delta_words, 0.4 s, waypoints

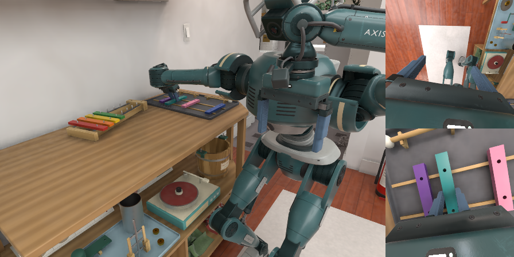R -124 448 1452, 27 91 32, 78 -1 -63, 28. L 183 226 460, 0 100 0, -65 0 76, 110. Base. Camera 476, -2 41 91, 100 4 0

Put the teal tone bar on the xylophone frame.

R up 12 tipaway 0 close 28 B500500500
